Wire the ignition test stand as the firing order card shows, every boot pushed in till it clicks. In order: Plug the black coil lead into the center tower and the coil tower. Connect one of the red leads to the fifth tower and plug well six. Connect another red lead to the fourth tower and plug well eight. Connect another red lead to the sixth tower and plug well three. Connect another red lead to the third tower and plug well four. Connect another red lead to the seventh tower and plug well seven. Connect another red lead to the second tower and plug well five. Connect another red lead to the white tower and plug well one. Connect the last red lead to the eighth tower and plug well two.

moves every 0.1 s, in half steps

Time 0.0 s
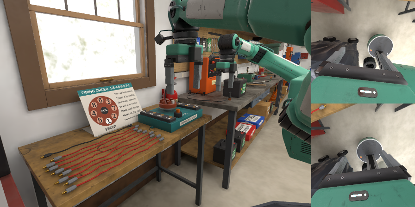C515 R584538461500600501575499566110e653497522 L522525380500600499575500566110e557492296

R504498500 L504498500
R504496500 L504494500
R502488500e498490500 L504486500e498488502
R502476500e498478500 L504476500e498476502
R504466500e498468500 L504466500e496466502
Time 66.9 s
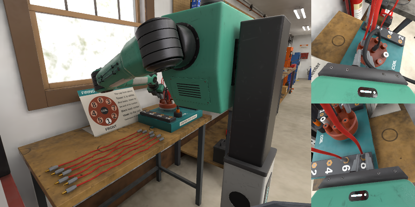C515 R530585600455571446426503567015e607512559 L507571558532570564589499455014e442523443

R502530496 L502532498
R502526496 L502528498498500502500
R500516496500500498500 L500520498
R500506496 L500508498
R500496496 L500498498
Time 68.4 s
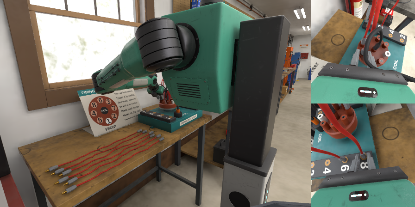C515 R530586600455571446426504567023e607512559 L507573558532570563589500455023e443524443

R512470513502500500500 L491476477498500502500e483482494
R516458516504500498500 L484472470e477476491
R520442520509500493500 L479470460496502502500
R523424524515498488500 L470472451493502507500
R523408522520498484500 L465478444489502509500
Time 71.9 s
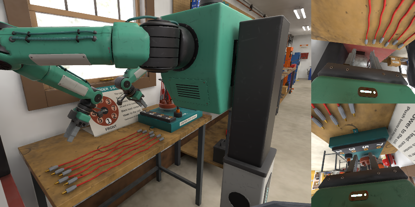C515 R477574510545574549426500567034e516488533 L400585419454580462565502424044e403491365

R472584447507500495500e442576432 L448536431487504512500e503540453
R479578458506500495500e459568444 L462538448491502509500e505534471
R485566472504498498500e468558451 L474538463493502507500e504530483
R492554483e480544464 L483534478e503534492
R497538490 L495528491498500502500e503534494
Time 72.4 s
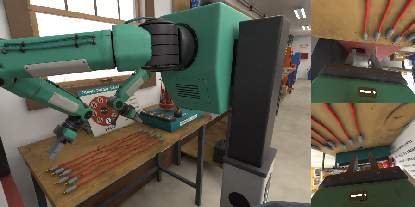C515 R471594500548569553426500567034e505504519 L389596406448573457563500423044e404500356

R502522496500500500500 L500518498
R504510500 L504510500
R502504502 L502504500
hold
R502500500
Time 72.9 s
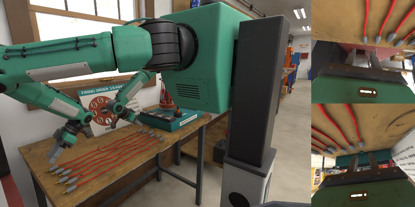C515 R471598499549569553426500567034e504507517 L389599406447573457564500423044e405503356

hold
R504498500
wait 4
R504500504 L504498504
hold
hold
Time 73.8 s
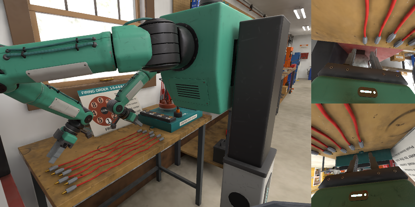C515 R471598499549569553426500567034e504507517 L389599406447573457563500423044e405503357

hold
R504508500498500502489 L504506502498500502483
R504518500 L506516501
R504526502498500502500 L506526503496498504500
R504528502496500504500 L504528504496498504500
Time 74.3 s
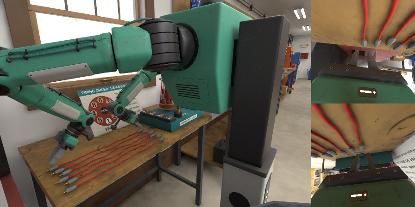C515 R471601499548570553426500567023e505509517 L390602406447572456564500423027e405506360

R504528502 L504528502
R504524500 L504522502
R504518498 L504516500
R502512500 L502512500
hold
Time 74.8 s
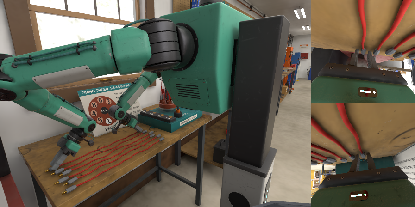C515 R471608500547572552426500567023e505514517 L390609407446571455564500423027e405510363

hold
R504498502500500500477 L504496500500500502473
hold
hold
hold
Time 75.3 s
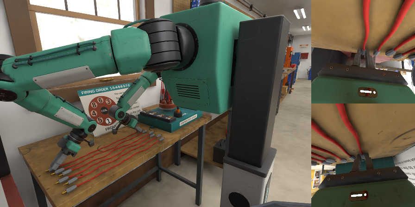C515 R471608500547572552426500567014e505514517 L390609407445570455564500423015e405510363

R502498500
R502492500 L502492500
R502484500 L502484500
R504478500 L502476500
R504476502 L502476500
R502484502 L502482500
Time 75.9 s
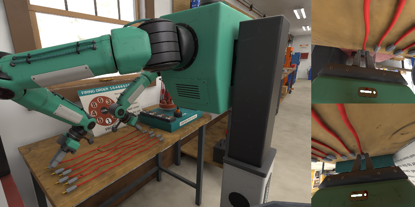C515 R471604500547572552426500567014e506511518 L390605407445570455564500423015e405508361

R502494500
hold
hold
R502476498e498482502 L506476501
R500452496e497464506 L509452505e498472500
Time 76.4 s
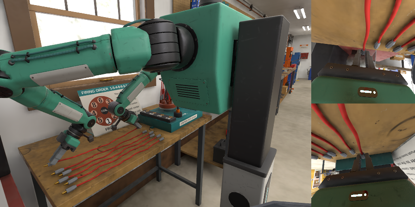C515 R471601499547572552426500567014e505510518 L390602407445570455564500423015e405507360

R502434500498502504500e504454518 L516436512502498498500e497468492
R506426503497504508500e516448530 L524430519505498493500e498470486
R514418513496508515500e530438547 L536426532511498491500e499468488
R520412520492512521500e544432563 L549426545517496488500e499470492
R528416531489516529500e567432577 L563432555522494483500e498476496
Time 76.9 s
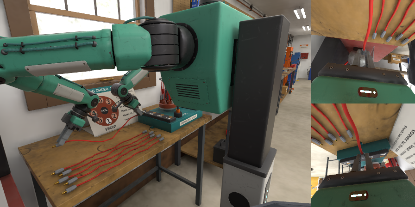C515 R474579502539580546431493572014e512493529 L399583415453579461566503425015e404498357

R535420538488520536500 L574440566528494479500e498480498
R541422542486522540500 L581446573533492474500e498484502
R541420544487524542500 L585446575535492474500
R541422544487524542500 L587448577535492474500
R539422546487524542500 L588448579533492474500
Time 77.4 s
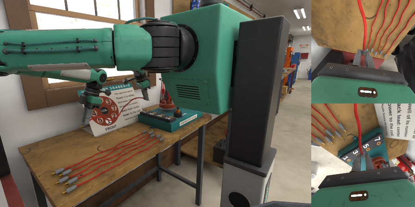C515 R484558514513595529453480586014e542478551 L421568435475596486573509432015e404494358

R542422550487522542500 L588448581533492472500e497496523
R544420551487522542500 L590450582535494474500e497494529
R546420551485522542500 L592450582535494474500e498498532
R546422553487522542500 L592450582533494474500e498504538
R547422557487522542500 L592448584533492474500e497504543
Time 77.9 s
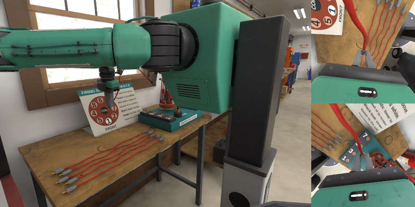C515 R494539526482597518478478595014e585473561 L442556455496599512578510439015e403493366

R549422559487522542500 L592448584533492474500
R553428562486522540500 L592448582533494476500
R556436566488520538500 L590448582531494476500
R560450570490520535500 L588450581531494476500
R565462575490518533500 L588454581530494478500e505512564
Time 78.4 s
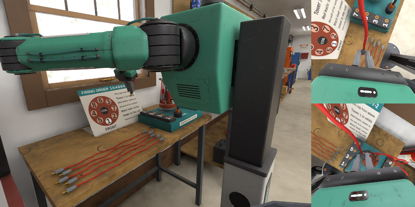C515 R511520546449585514506487599014e627483554 L469541479517589542585508448015e404496380

R569478579489516529500e622544440 L588456579530494478500
R572492580491514527500 L585460577528494479500
R565512575495512523500 L581474573524494481500
R552528565496510517500 L578492570520496486500
R534542550495508513500 L572514566517496490500
